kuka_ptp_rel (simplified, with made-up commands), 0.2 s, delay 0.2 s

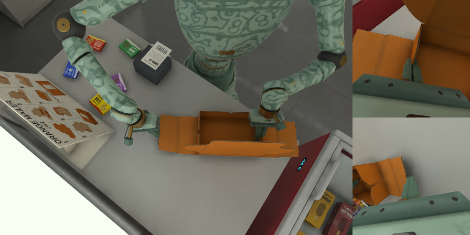R joints 66 67 -88 104 104 -51 48, 440 -280 38, 18 44 -88, -6 -89 -46, 0. L joints 36 29 -59 113 46 -102 90, 464 116 31, 51 -4 -86, -7 -100 1, 2. Torso joints 355. Base. Camera 687 -222 970, -31 2 -95, 3 100 1

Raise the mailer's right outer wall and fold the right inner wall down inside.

R: PTP_REL {A1 -2.24, A2 0.48, A3 1.74, A4 -0.54, A5 5.92, A6 1.63, A7 -6.27}
L: GRIP(0.0)
